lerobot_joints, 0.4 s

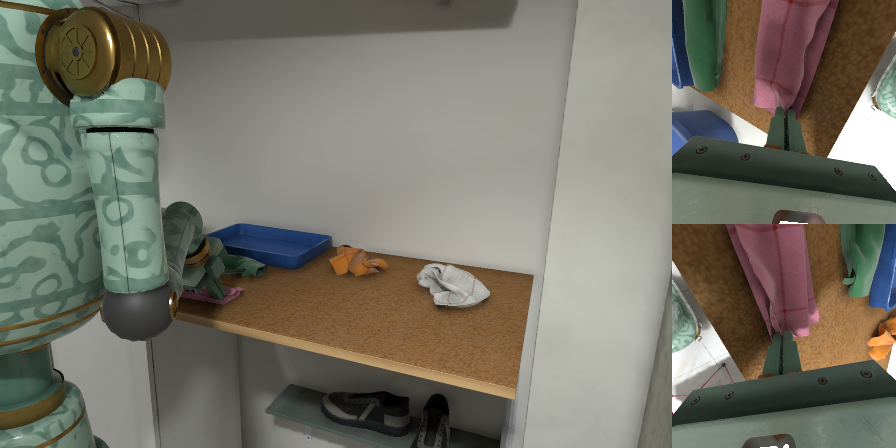R joints -4 5 -32 111 138 90 97, 379 -98 27, 53 1 -85, 85 -1 53, 2. L joints 22 35 -65 115 29 -92 7, 377 141 27, 53 -1 -85, -85 0 -53, 3. Torso joints 459. Base. Camera -415 -747 440, 88 41 -25, 42 -91 1
{"right_j1.pos": -3.8, "right_j2.pos": 5.2, "right_j3.pos": -32.0, "right_j4.pos": 111.3, "right_j5.pos": 137.8, "right_j6.pos": 90.1, "right_j7.pos": 96.6, "right_grip.pos": 2, "left_j1.pos": 21.8, "left_j2.pos": 35.1, "left_j3.pos": -65.3, "left_j4.pos": 114.7, "left_j5.pos": 29.3, "left_j6.pos": -92.1, "left_j7.pos": 6.8, "left_grip.pos": 2, "t1.pos": 458.6, "forward.pos": 0.0, "left.pos": 0.0, "turn_left.pos": 0.0}

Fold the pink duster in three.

{"right_j1.pos": -3.8, "right_j2.pos": 5.1, "right_j3.pos": -31.9, "right_j4.pos": 111.2, "right_j5.pos": 137.8, "right_j6.pos": 90.0, "right_j7.pos": 96.6, "right_grip.pos": 14, "left_j1.pos": 21.8, "left_j2.pos": 35.1, "left_j3.pos": -65.3, "left_j4.pos": 114.6, "left_j5.pos": 29.3, "left_j6.pos": -92.0, "left_j7.pos": 6.8, "left_grip.pos": 14, "t1.pos": 458.7, "forward.pos": 0.0, "left.pos": -0.1, "turn_left.pos": 0.0}
